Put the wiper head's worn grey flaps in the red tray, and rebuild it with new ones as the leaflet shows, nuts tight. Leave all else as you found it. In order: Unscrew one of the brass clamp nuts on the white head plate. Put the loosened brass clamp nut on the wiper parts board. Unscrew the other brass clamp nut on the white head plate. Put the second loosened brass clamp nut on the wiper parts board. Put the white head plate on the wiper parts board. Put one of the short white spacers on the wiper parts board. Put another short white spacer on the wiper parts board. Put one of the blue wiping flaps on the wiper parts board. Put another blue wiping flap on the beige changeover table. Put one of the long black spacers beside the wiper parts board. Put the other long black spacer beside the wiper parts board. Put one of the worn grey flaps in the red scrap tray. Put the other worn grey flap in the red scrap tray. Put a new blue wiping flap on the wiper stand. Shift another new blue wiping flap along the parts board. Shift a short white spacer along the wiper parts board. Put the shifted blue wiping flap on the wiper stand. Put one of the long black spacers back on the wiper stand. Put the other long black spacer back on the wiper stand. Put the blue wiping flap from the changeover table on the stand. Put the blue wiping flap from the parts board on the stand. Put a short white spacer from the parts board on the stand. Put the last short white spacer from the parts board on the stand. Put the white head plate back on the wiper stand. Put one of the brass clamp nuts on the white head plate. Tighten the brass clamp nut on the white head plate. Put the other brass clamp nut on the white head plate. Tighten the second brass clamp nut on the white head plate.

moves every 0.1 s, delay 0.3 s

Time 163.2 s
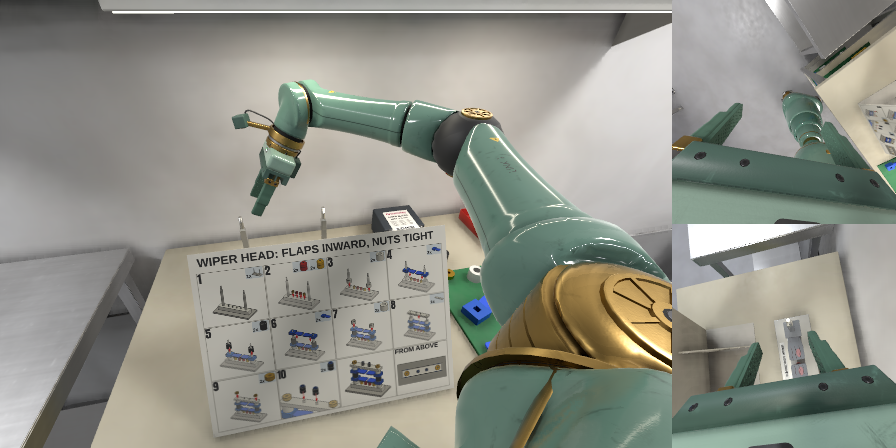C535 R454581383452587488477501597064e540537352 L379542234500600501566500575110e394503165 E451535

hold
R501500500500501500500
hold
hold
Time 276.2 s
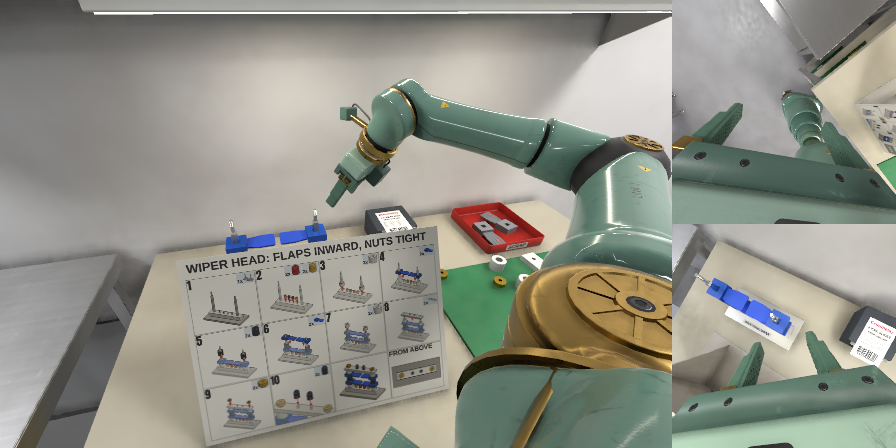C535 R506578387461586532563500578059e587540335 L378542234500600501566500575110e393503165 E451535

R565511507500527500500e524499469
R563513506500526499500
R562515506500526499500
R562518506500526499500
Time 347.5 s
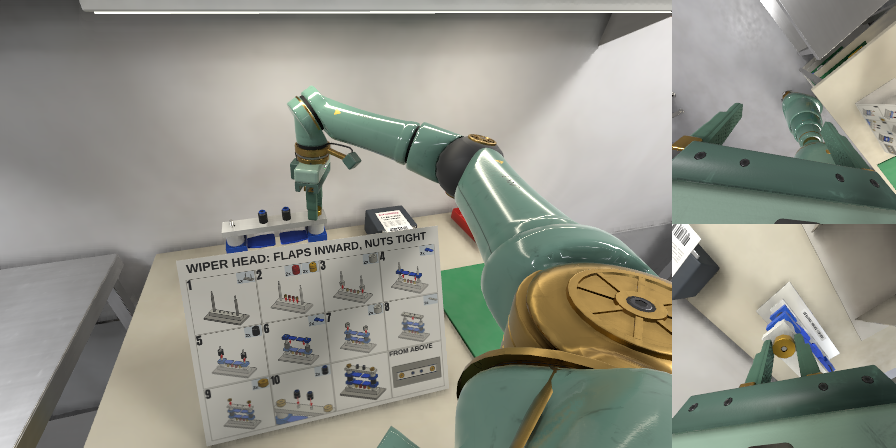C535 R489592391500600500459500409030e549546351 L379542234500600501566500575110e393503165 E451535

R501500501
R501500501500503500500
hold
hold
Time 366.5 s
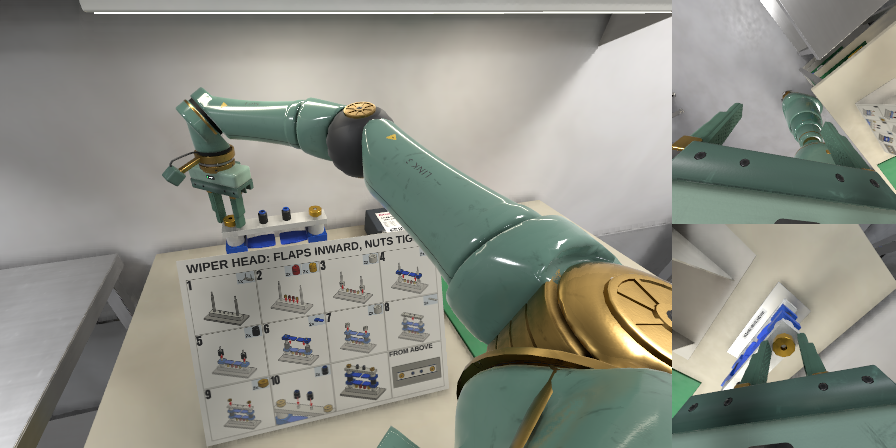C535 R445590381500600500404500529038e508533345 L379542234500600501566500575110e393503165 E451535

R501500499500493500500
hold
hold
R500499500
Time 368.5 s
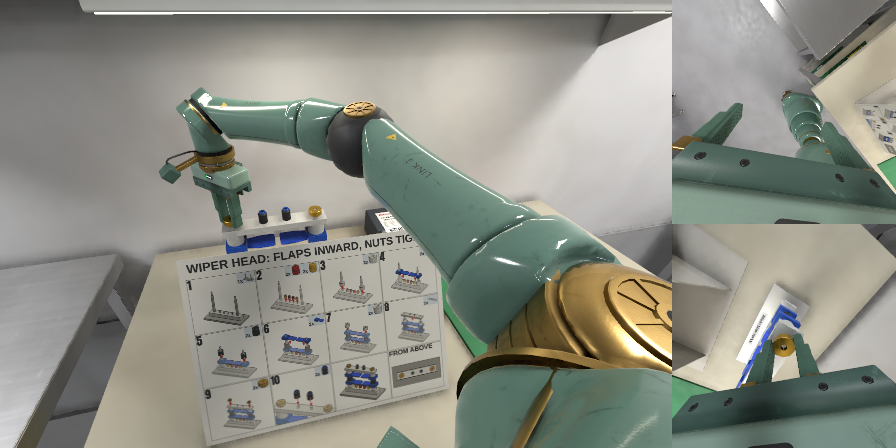C535 R445590381500600501429499570028e508533345 L378542234500600501566500575110e393503165 E451535

R500500500500557500500e499506502
R500500500500557500500
R500500500499557500500
R500500500499557500500
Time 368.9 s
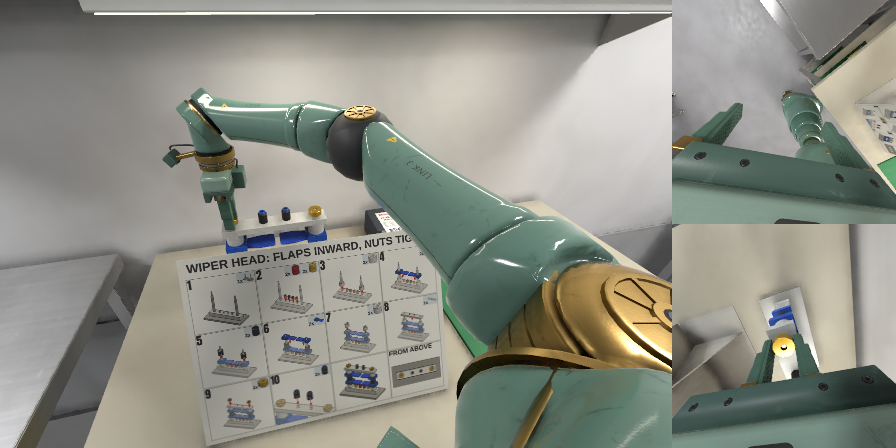C535 R445590381500600500496500600028e508534345 L378542234500600501566500575110e393503165 E451535

R500500501499557500500
R500500501499557500500
R500500501499557500500
R500500501499557500500
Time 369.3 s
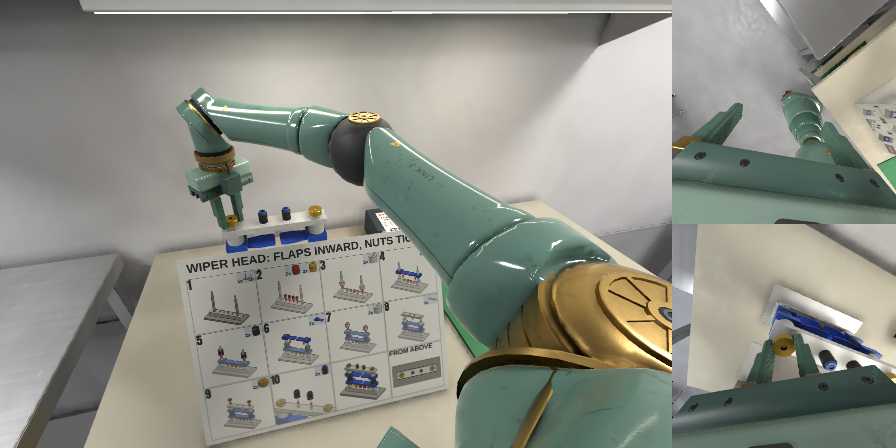C535 R445590381500600500580500560028e509536346 L379542234500600501566500575110e393503165 E451535

R500500501499557500500
R500500501500556500500
R501500501500557499500
R501500501499557499500
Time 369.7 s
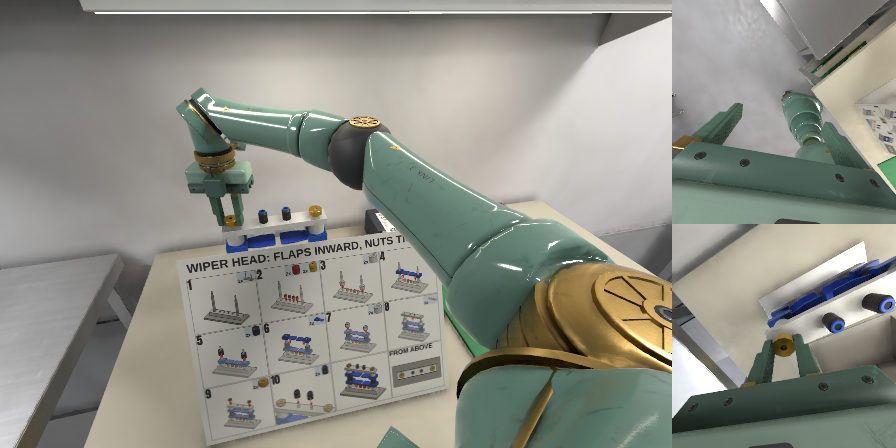C535 R445590381500600500599500489028e509538346 L379542234500600501566500575110e393503165 E451535

R501500501499557500500e498509500
R501500501499557499500
R501500501499557499500
R501500501499557500500
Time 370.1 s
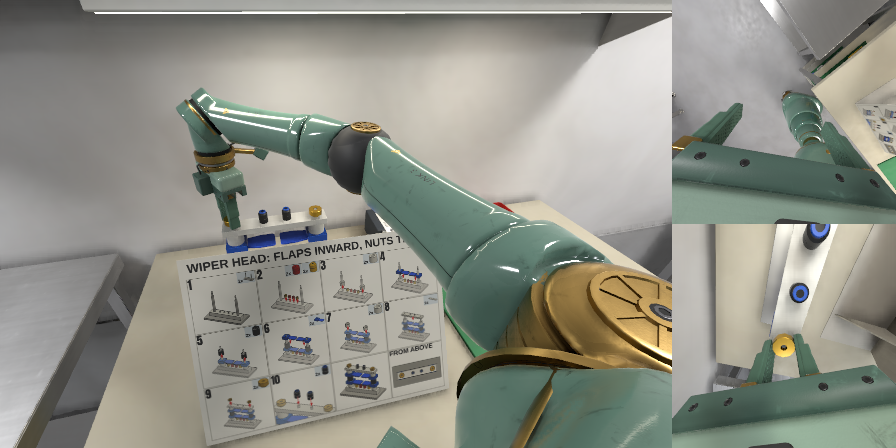C535 R445590381500600500557500418028e509539346 L379542234500600501566500575110e393503165 E451535

R501500500499555500500
R501500500499547499500
R501500500499536500500
R501499500499521500500
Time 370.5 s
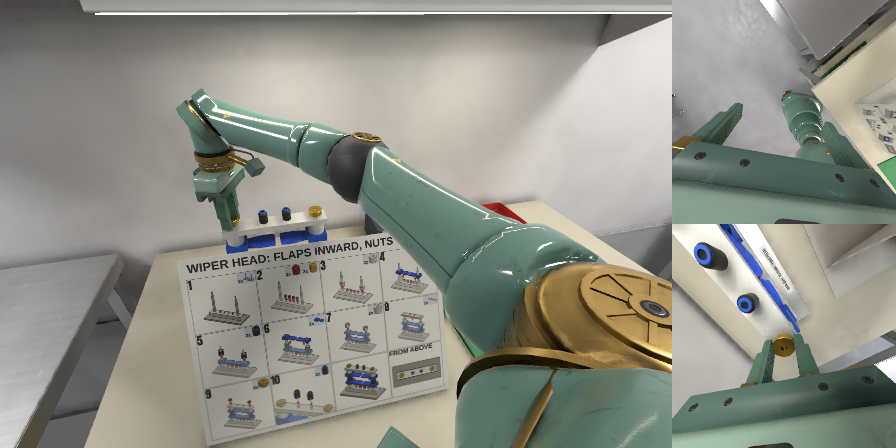C535 R445591381500600501466501406028e508543346 L379542234500600501566500575110e393503165 E451535

R501499500499507500514
R501499500499501500510
hold
hold
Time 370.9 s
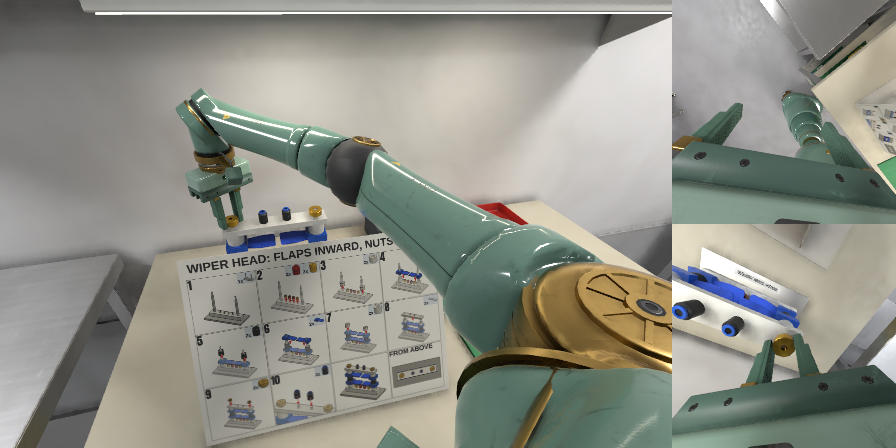C535 R445591381500600501436501423029e508544345 L379542234500600501566500575110e393503165 E451535

R500500499500497500500
R500500499500486500500
R501499500500472501500
R501499500501457501500
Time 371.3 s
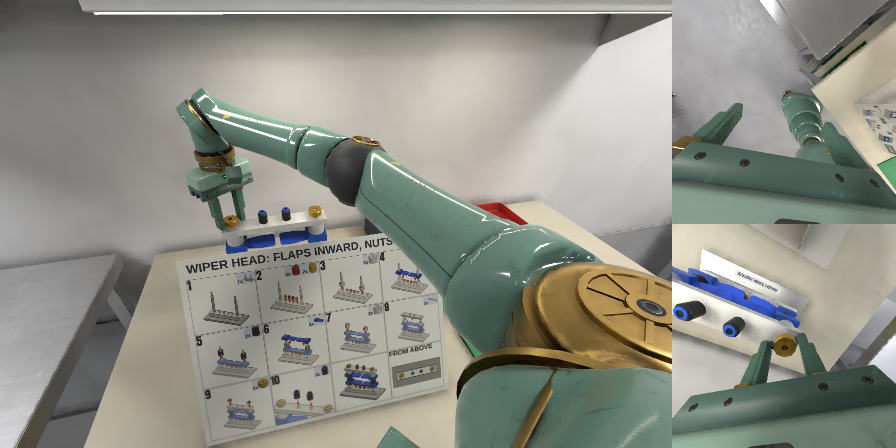C535 R445591381500600500436500423038e508544345 L378542234500600501566500575110e393503165 E451535

R501500500501447500500
R500500499500444500500
R500499499500444500500
R500499500500444501500
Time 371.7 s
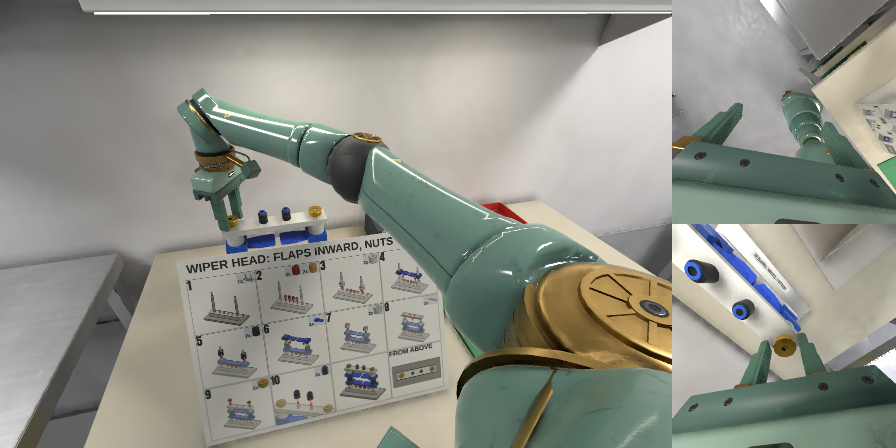C535 R445591381500600500491500400038e508542346 L378542234500600501566500575110e393503165 E451535

R500499500500443501500
R500499500501443500500
R500500499501443500500
R500499499500443501500
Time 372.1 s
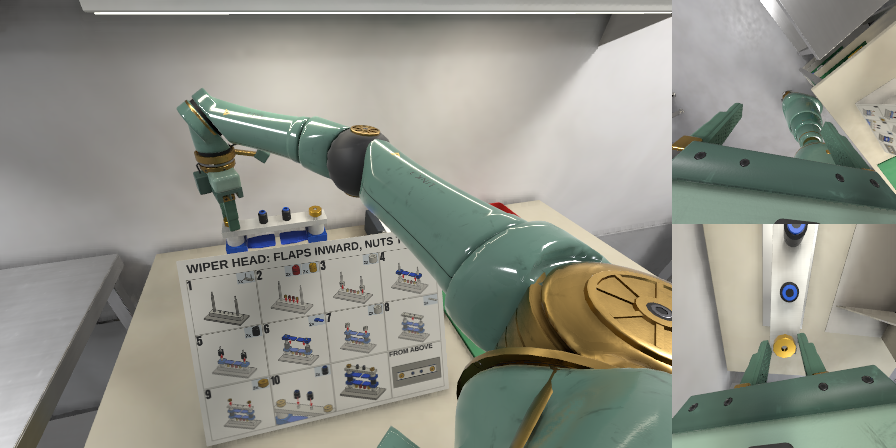C535 R445591381500600500561500421038e508540346 L378542234500600501566500575110e393503165 E451535

R501499500500443501500
R501500500500444500500
R501500500500444500500
R500499499500443501500
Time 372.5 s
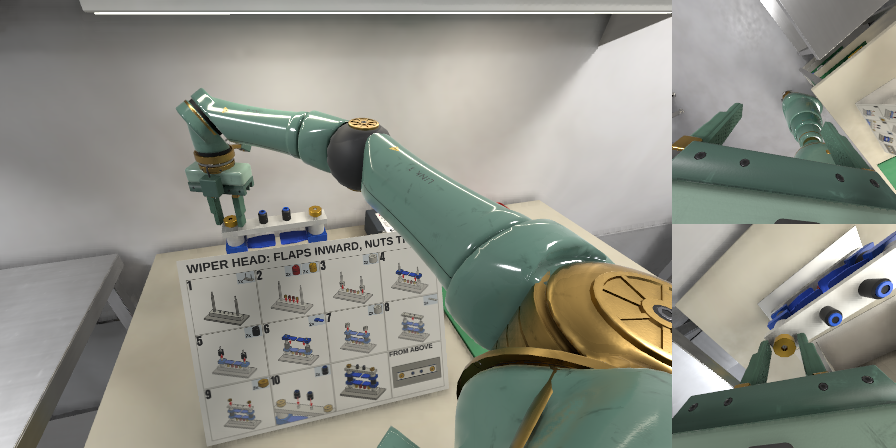C535 R445591381500600500600500506038e509537346 L378542234500600501566500575110e393503165 E451535

R500499500500443501500
R501499500501443501500
R500499500501443501500
R500499499500444500500
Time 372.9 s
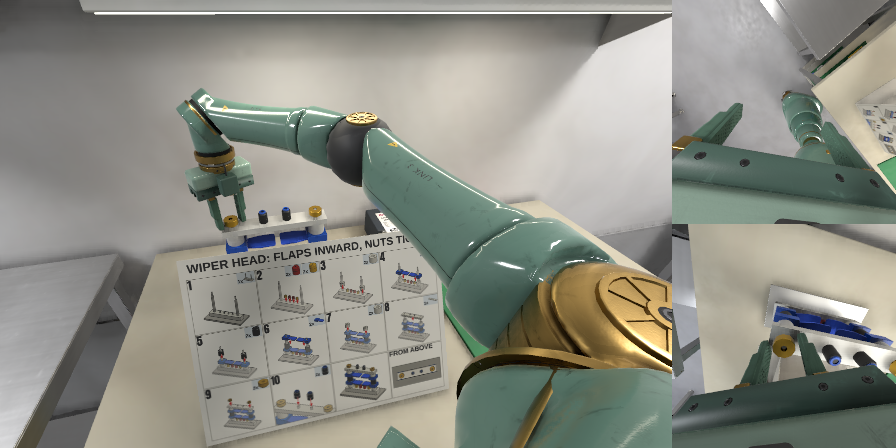C535 R445591381500600500561500579038e508536345 L378542234500600501566500575110e393503165 E451535

R501500499500444500500
R501500500500443501500
R501499500500443501500
R500499500500443500500
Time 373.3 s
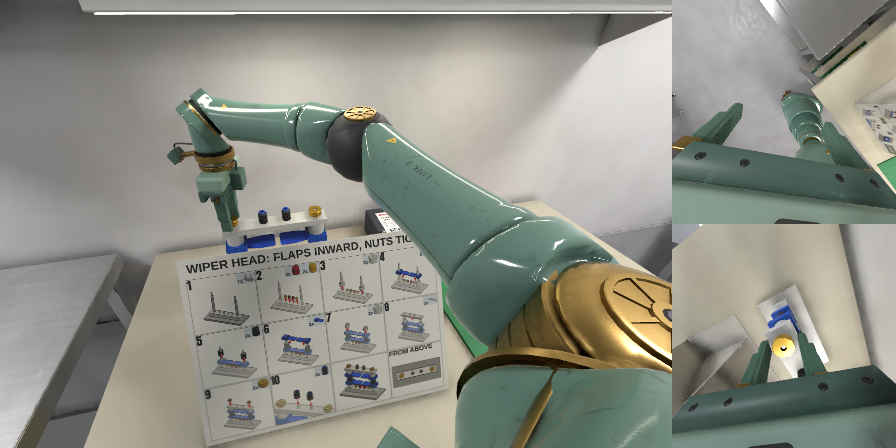C535 R445591381500600500481500598038e508534345 L379542234500600501566500575110e393503165 E451535

R500499500500444500500
R500499500500444500500
R501500500500445501500
R501500500500452501500
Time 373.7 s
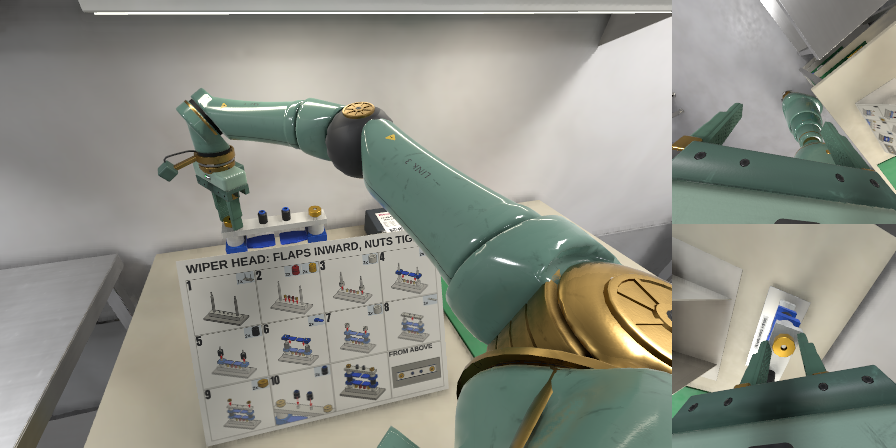C535 R445591381500600500413500549038e508533345 L378542234500600501566500575110e393503165 E451535

R501499499500464500500
R500499499501480500500
R500500499500493500500
hold
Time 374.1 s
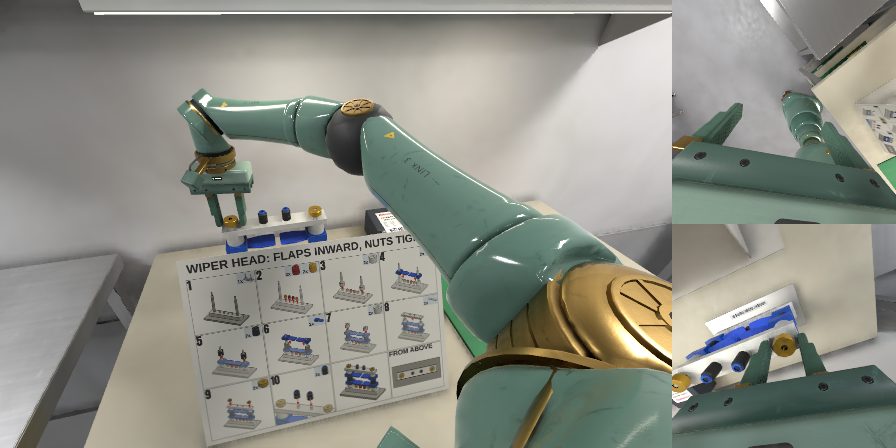C535 R445591381500600500401500487038e508532345 L378542234500600501566500575110e393503165 E451535

hold
R500499500500500500462
hold
hold
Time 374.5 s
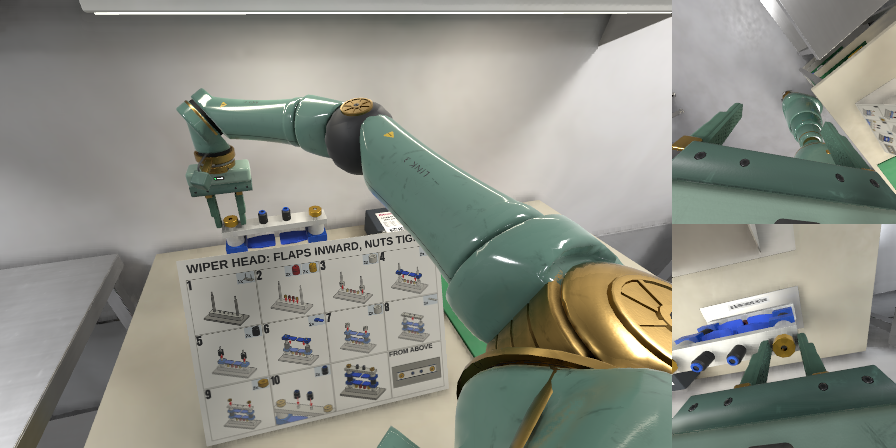C535 R445591381500600500403500475038e508532345 L378542234500600501566500575110e393503165 E451535

hold
R501499500500503500500
R501499500500515500500
R501499500500529500500e501506502
R501499500500542500500
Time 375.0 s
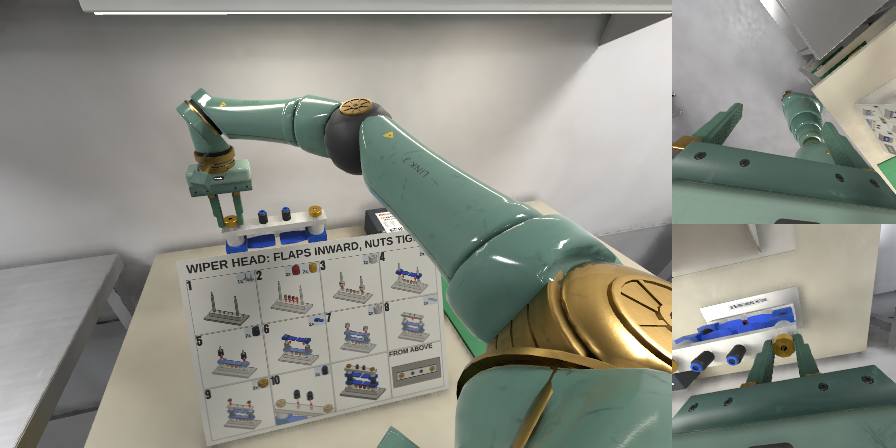C535 R445591381500600500403500475028e508532345 L378542234500600501566500575110e393503165 E451535

R500499500500552499500
R500499500500556499500
R500499500500557499500
R500499500500557499500
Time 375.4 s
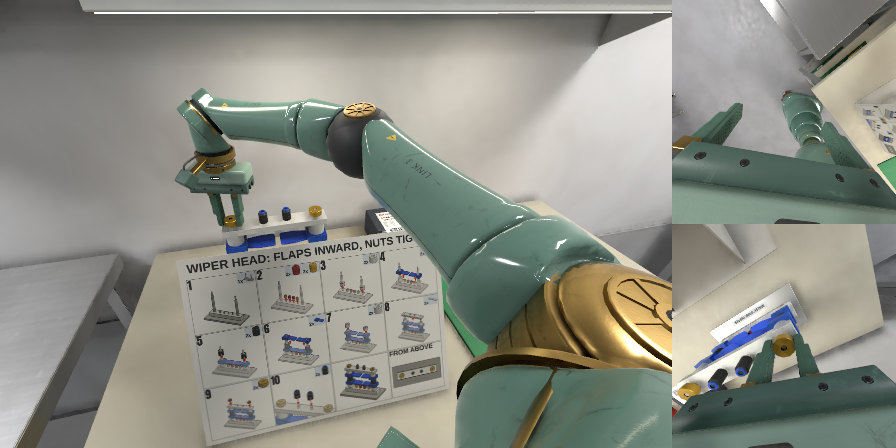C535 R445591381500600500401500515028e509533345 L379542234500600501566500575110e393503165 E451535

R500499500500557499500
R500499500499557499500
R500499500499557500500
R500499500499556500500
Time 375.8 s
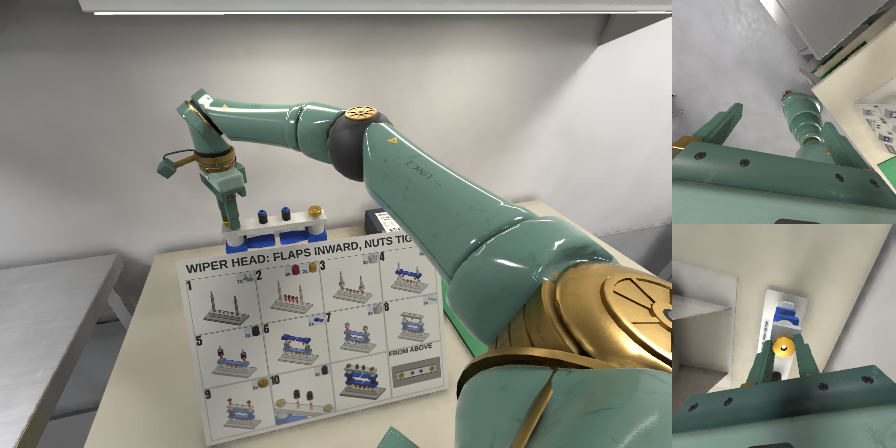C535 R445591381500600500446500584028e508534345 L378542234500600501566500575110e393503165 E451535

R500499500499557500500
R500499500499557500500
R500499500499557500500
R500499501499557500500
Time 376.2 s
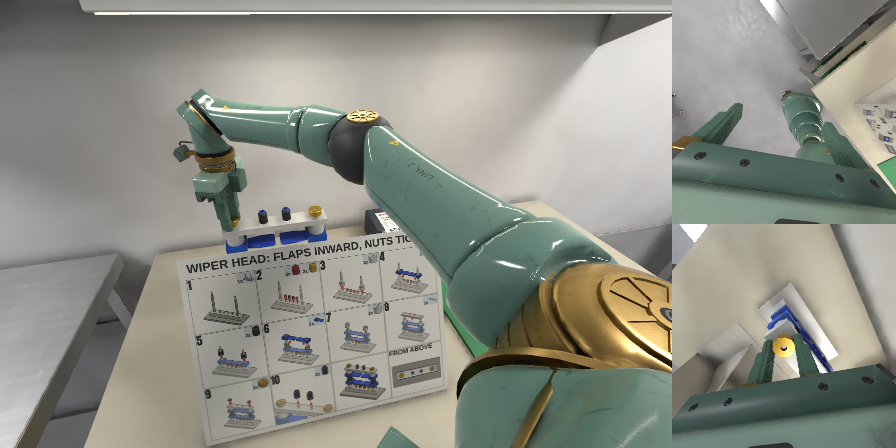C535 R445591381500600500528500596028e509536346 L379542234500600501566500575110e393503165 E451535

R500499501499557500500
R500499501499557500500
R500499501499557500500
R500499501500557500500
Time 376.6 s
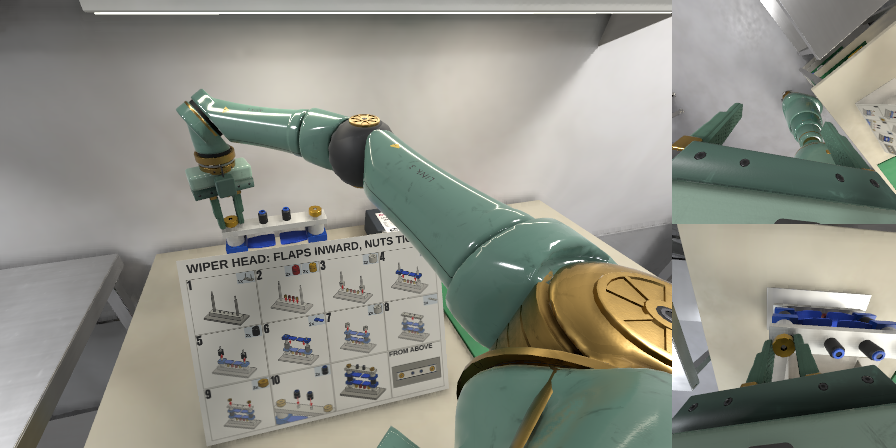C535 R445591381500600500591500541028e509537346 L379542234500600501566500575110e393503165 E451535

R501499501500557499500
R501499501499557499500
R501499501499556499500
R501499501499557499500e499508498
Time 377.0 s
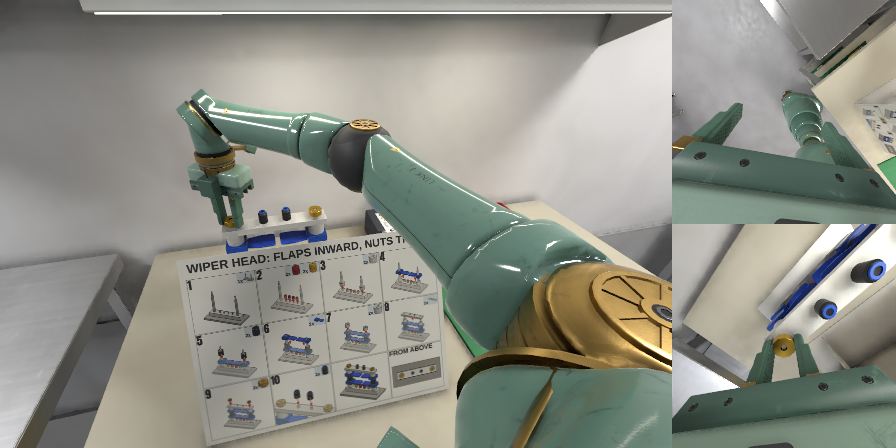C535 R445591381500600500591500458028e509539346 L379542234500600501566500575110e393503165 E451535

R501499501499557499500
R501499500499557499500
R501499500499555500500
R501499500499548500500
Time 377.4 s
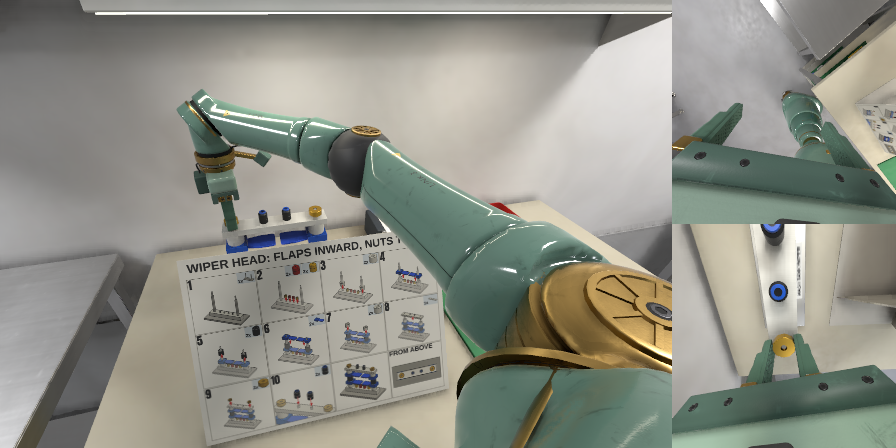C535 R445591381500600500528500404028e509541346 L379542234500600501566500575110e393503165 E451535

R501499500499537500500
R501499500499520500500
R501499500499507500515
R501499500499501500510
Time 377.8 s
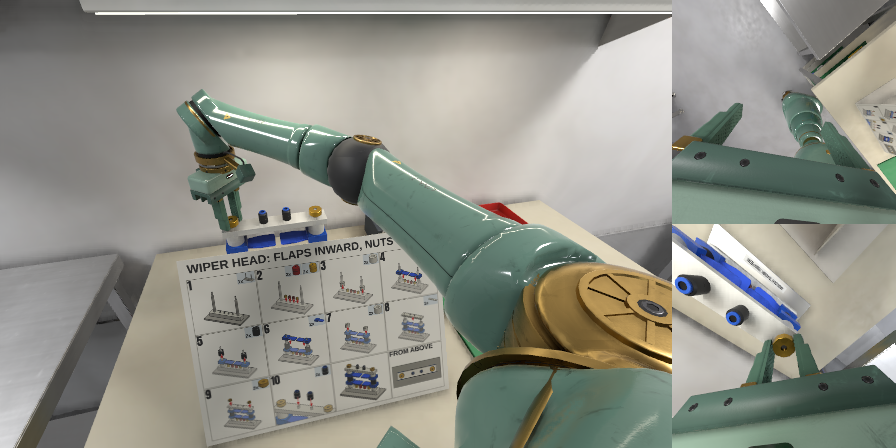C535 R445591381500600501451500413028e508544346 L379542234500600501566500575110e393503165 E451535

hold
hold
R500500499500497500500
R500500499500486500500
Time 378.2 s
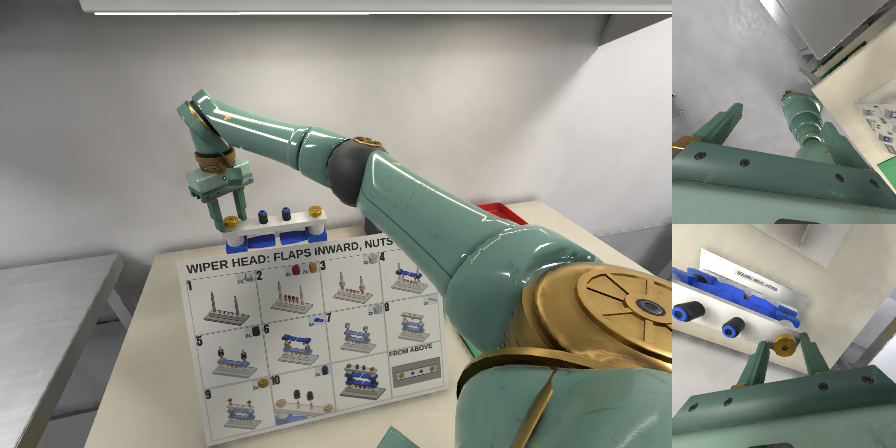C535 R445591381500600500435500424038e508544345 L378542234500600501566500575110e393503165 E451535

R500499500500472500500
R501499500500457500500
R501499499501448501500
R500500499501444501500
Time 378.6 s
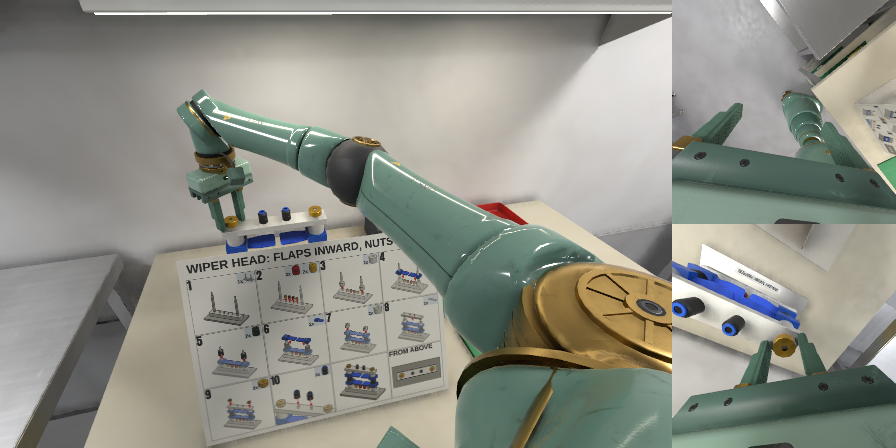C535 R445591381500600500443500418038e508544345 L378542234500600501566500575110e393503165 E451535

R500499500500443500500
R500499500500443500500
R500500500500443500500
R501499500500444500500
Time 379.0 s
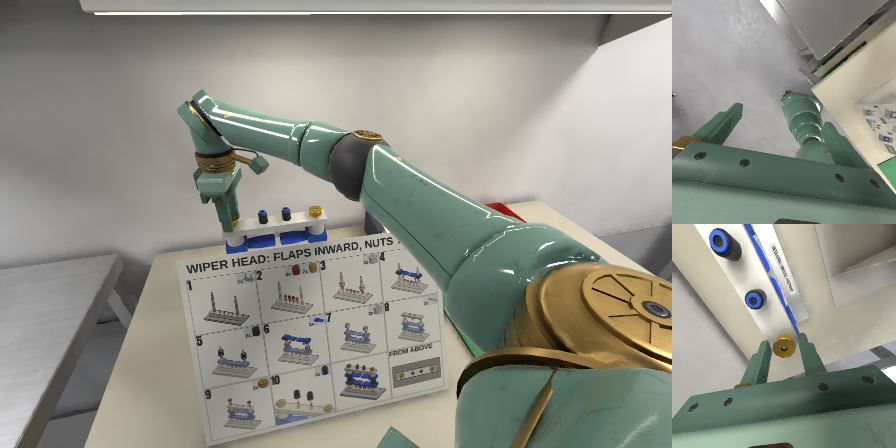C535 R445591381500600500512500401038e509542346 L378542234500600501566500575110e393503165 E451535

R501499499500444501500
R501499500501443501500
R500499500501443501500
R500500499500443501500
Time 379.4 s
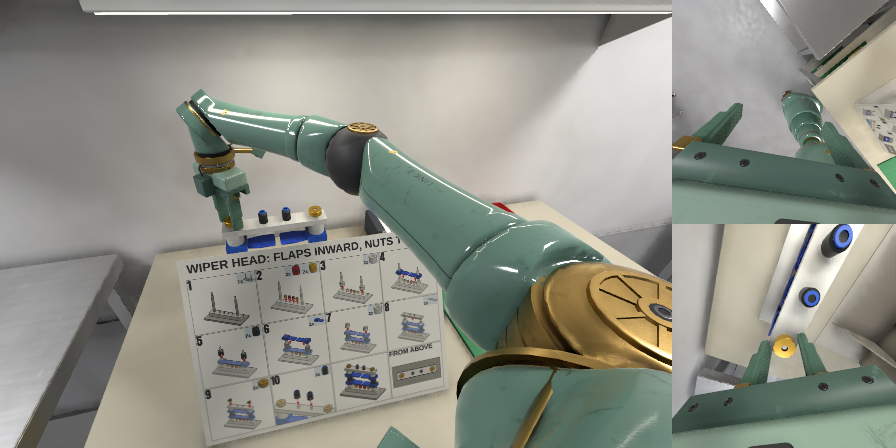C535 R445591381501600500583499444038e508539345 L378542234500600501566500575110e393503165 E451535

R500500499500443500500
R500499500500443500500
R500499500500444501500
R501499500500444501500
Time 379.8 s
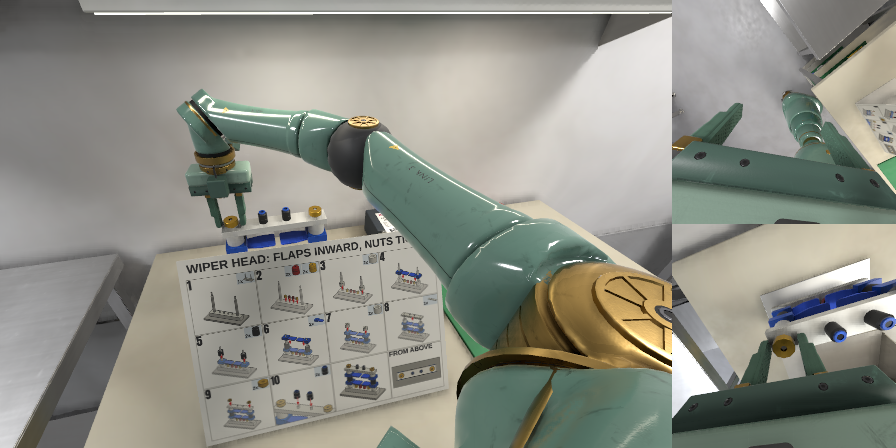C535 R445591381500600500596500526038e509537346 L378542234500600501566500575110e393503165 E451535

R501499500501443501500
R500499499500443501500
R501500500500443500500
R500500500501443500500
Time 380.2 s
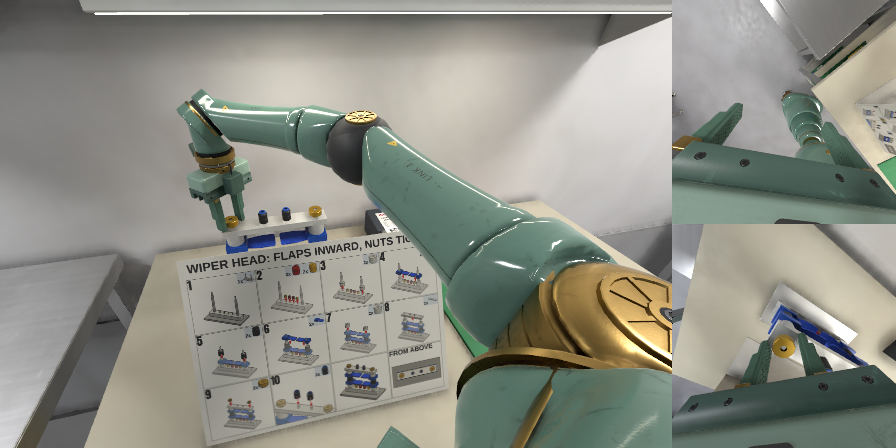C535 R445591381500600500543500590038e508535345 L378542234500600501566500575110e393503165 E451535

R500499499500443500500
R501499500500444500500
R501499500500444501500
R501500500500443501500
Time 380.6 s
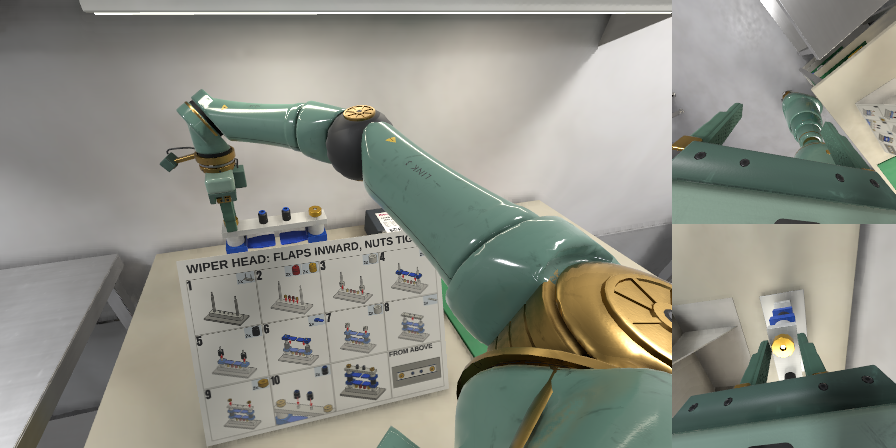C535 R445591381500600500460500591038e508534345 L378542234500600501566500575110e393503165 E451535

R500500499500445500500
R500499500500453500500
R500499500500464500500
R501499500500479500500
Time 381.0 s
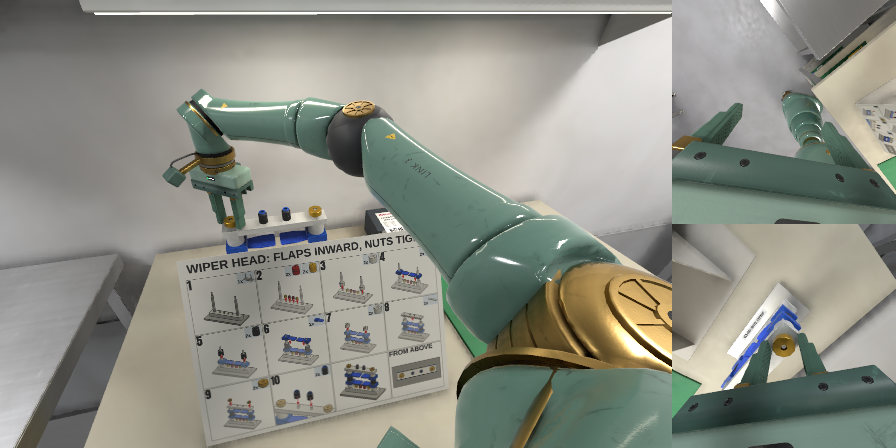C535 R445591381500600500405500530038e508533345 L378542234500600501566500575110e393503165 E451535

hold
hold
hold
R500500499500500500462
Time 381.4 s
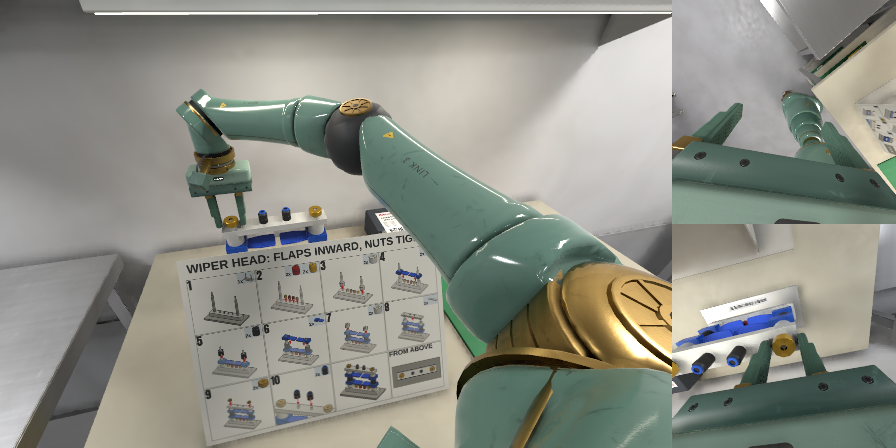C535 R445591381500600500403500476038e508532345 L378542234500600501566500575110e393503165 E451535

hold
hold
hold
R501500500500508500500
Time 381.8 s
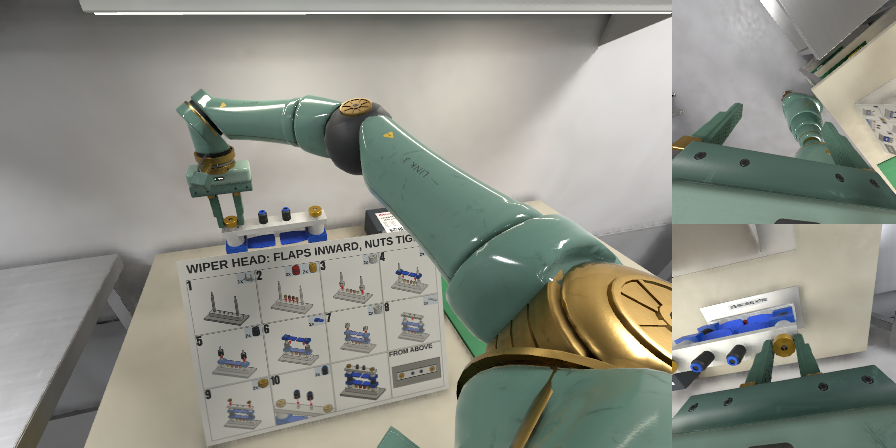C535 R445591381500600500403500475028e508532345 L378542234500600501566500575110e393503165 E451535

R501500500500522500500
R501500500500536500500e503504501
R501500500500548500500
R500500500500555500500
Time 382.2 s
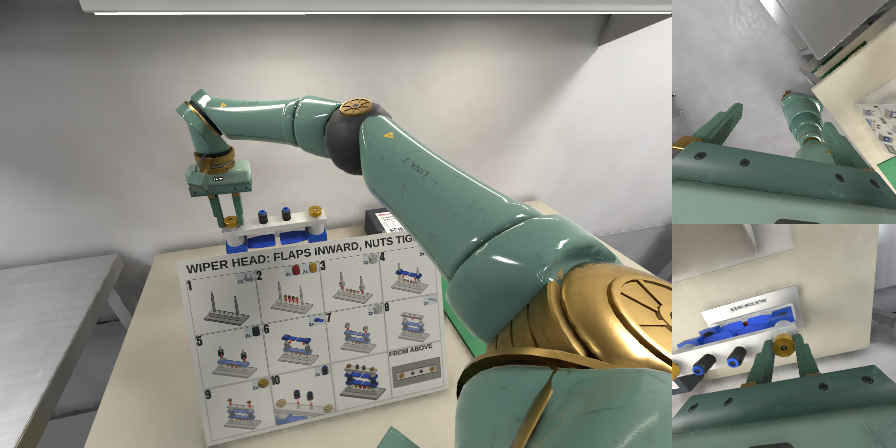C535 R445591381500600500401500484028e508532345 L378542234500600501566500575110e393503165 E451535

R500500500500556499500
R500500500500557499500
R500500500499557499500
R500500500499557500500
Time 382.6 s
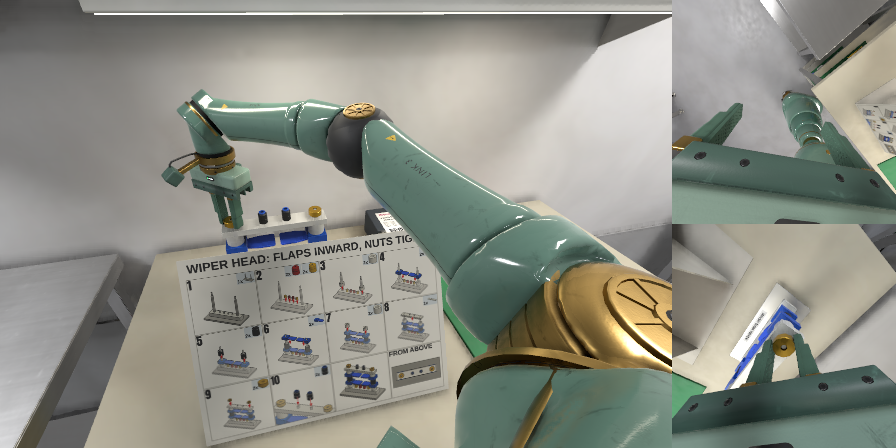C535 R445591381500600500416500554028e508533345 L378542234500600501566500575110e393503165 E451535

R500499500500557500500
R500499500499557499500
R500499500499557499500
R500499500500557500500e501507501
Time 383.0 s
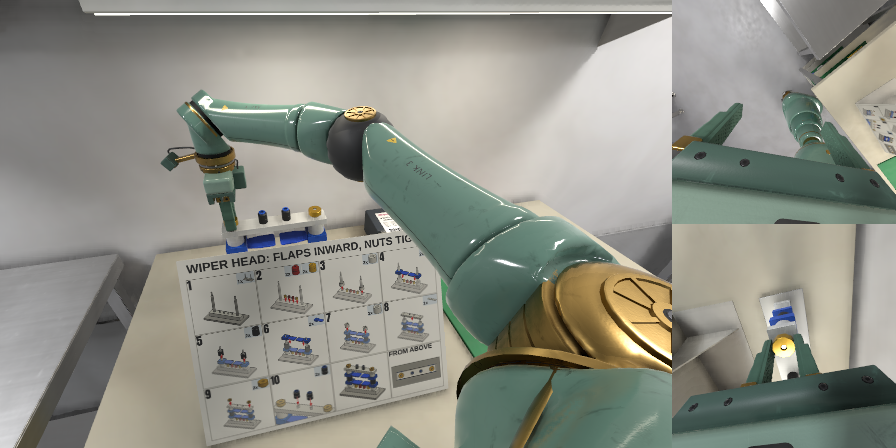C535 R445591381500600500496500600028e509535346 L378542234500600501566500575110e393503165 E451535

R500499500500557500500
R500499501500557500500
R500499501500556500500
R500499501499557500500
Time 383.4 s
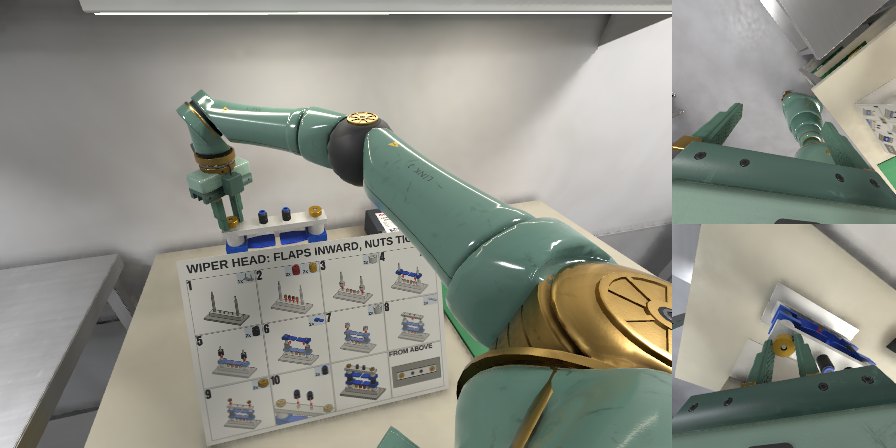C535 R445591381500600500566500576028e509536346 L378542234500600501566500575110e393503165 E451535

R500499501499557500500
R500499501500557500500
R500499501500557499500
R501499501500557499500
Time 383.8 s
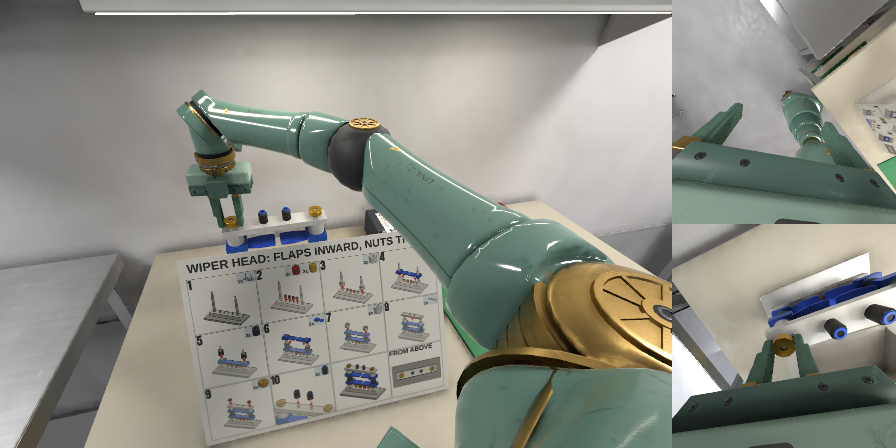C535 R445591381500600500599500489028e509538346 L378542234500600501566500575110e393503165 E451535

R501499501500557499500
R501499501499557499500
R501499501499557500500
R501499501499557500500
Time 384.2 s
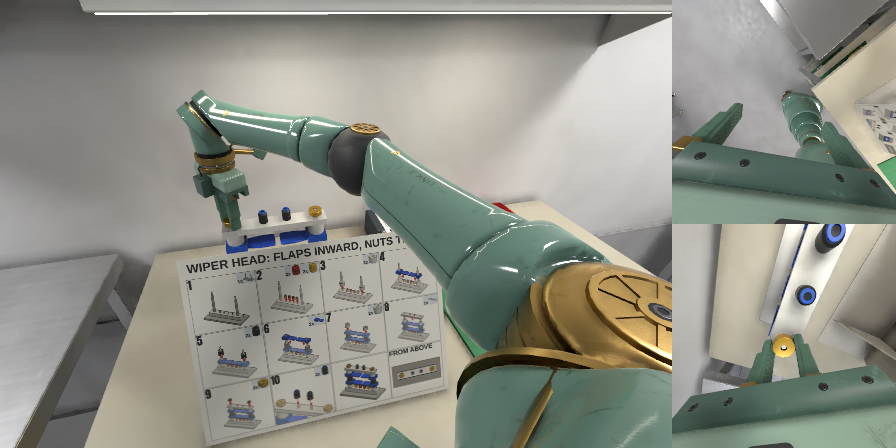C535 R445591381500600500565501424028e509540346 L379542234500600501566500575110e393503165 E451535

R501499500499556499500
R501499500499551499500
R501499500499543500500
R501499500499529500500
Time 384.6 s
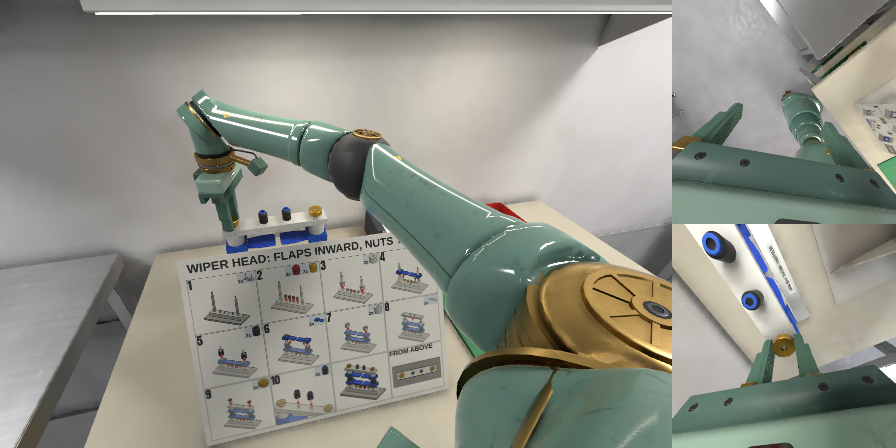C535 R445591381500600501486501401028e509542346 L379542234500600501566500575110e393503165 E451535

R501499500499513500500
R501499500499503500515
R501499500500500500510
hold
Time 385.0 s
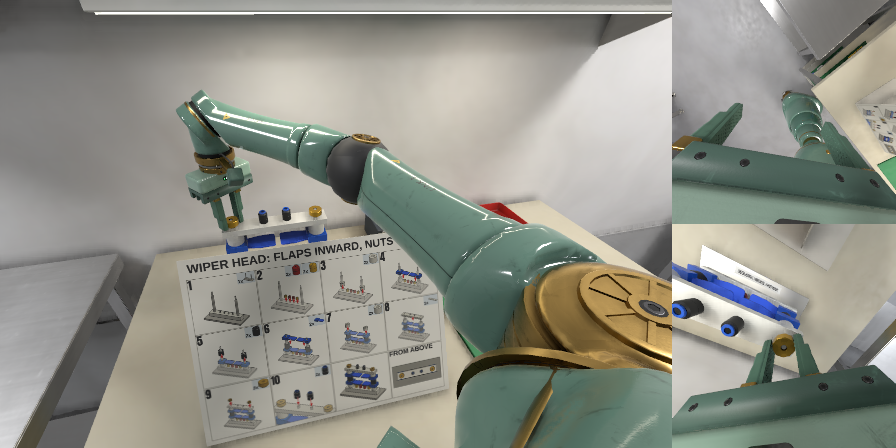C535 R445591381500600501436501423028e508543346 L379542234500600501566500575110e393503165 E451535

hold
R500500499499492500500
R500500499499479500500
R500499500500464501500
